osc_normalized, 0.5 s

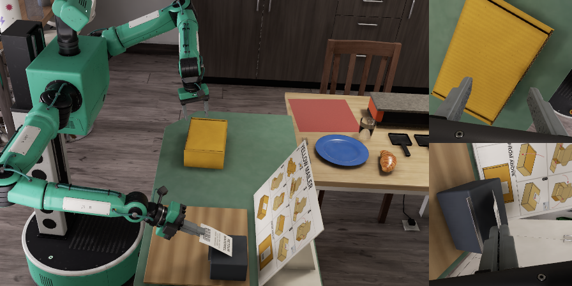R 629 -604 142, 90 7 -43, 43 3 90, 0. L 540 -26 184, 13 3 -99, -94 -32 -13, 70. Base. Camera 731 -1631 1208, -6 81 -58, 99 10 4

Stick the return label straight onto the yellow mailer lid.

[-0.041, 0.707, 0.091, 0.003, 0.029, 0.007, 0.99, 0.160, 0.047, 0.054, -0.045, 0.044, 0.559, -0.28, 0.000, 0.000, 0.000]
